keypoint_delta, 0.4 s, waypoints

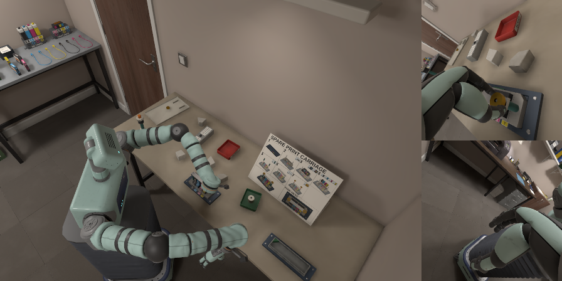R -4 1134 358, 0 100 1, -95 0 -31, 63, tips 13 2 105, 18 77 106, 3 77 105. L -19 1216 769, 0 100 0, 18 0 -98, 11, tips 14 -22 104, 12 -55 106, 5 -37 53. Base. Camera 1314, -1 74 67, 100 1 0

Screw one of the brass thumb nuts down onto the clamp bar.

R500500500504500501495500498t500499500i500500500m500500500 L501501501480499515518499484t500488497i502514496m500500500 B500500500
